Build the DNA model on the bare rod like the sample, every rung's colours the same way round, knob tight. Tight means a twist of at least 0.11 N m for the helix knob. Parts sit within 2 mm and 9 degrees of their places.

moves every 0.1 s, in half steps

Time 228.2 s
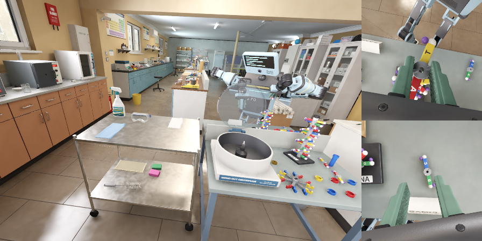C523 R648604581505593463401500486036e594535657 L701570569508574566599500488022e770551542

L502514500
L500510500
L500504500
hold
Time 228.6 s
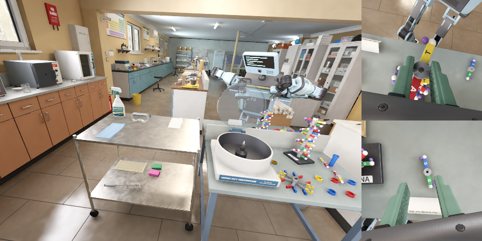C523 R648604581505593463401500486036e594535657 L701572569508574567599500488022e770553541

hold
L500526500
L502556500500500498500
L502580498e511534494
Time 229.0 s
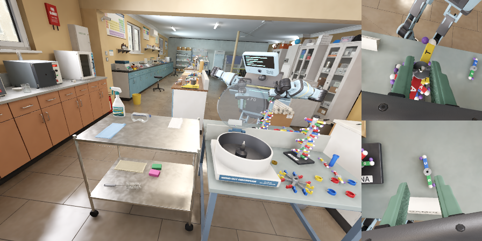C523 R648604581505593463401500486036e594535657 L701580569509574566599500488022e771556541

Re500500500 L500590500e509536495
L500576500
L500554500
L500536500
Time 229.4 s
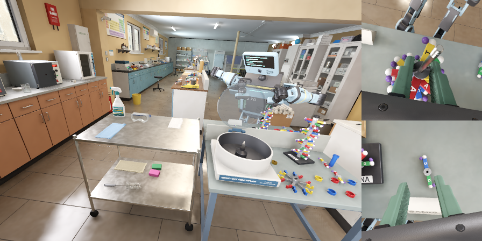C523 R648604581505593463401500486036e594535657 L701595569509574567599500488022e772562540

L500524500
hold
hold
L500500500500500500500
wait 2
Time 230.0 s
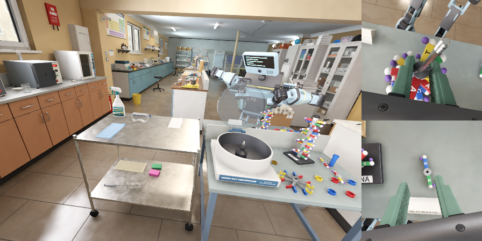C523 R648604581505593463401500486036e594535657 L701597569508574567599500488022e772564540

hold
L500500500500500500514
hold
hold
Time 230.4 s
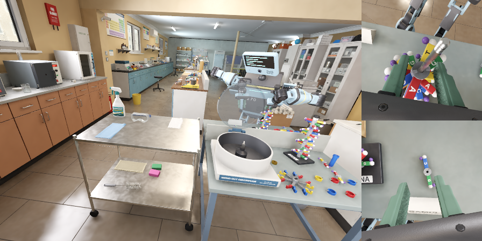C523 R648604581505593463401500486036e594535657 L701597569508574567599500488036e772564540

hold
L500498500
L498482488498500500500
L496462472
L499454464
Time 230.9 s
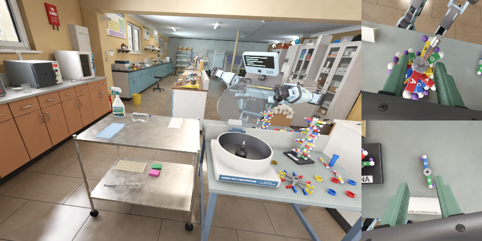C523 R648604581505593463401500486036e594535657 L701591565508574566599500488036e771562540

L503460463500498500500
L518478465496494501500
L536498471494492501500
L562520481490496501500e569500505
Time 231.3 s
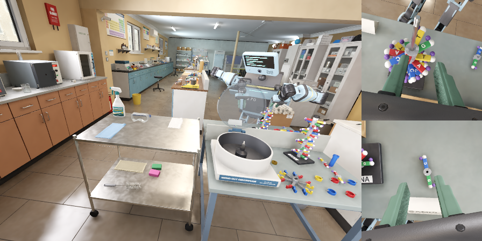C523 R648604581505593463401500486036e594535657 L706588558505577564600500492036e775560540

L586536492486502500500
L602546508484508500500
L608552524486514502500
L608556534490516501500
